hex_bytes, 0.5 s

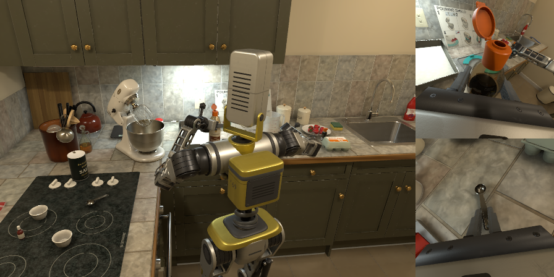R 559 825 1696, 43 74 51, 77 0 -64, 15. L 54 578 1429, 57 34 75, 80 0 -61, 59. Base. Camera 842, 0 42 91, 100 -1 0

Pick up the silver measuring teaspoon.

8D27374C68EB8026F9FFF8008008008008008008DE800800800
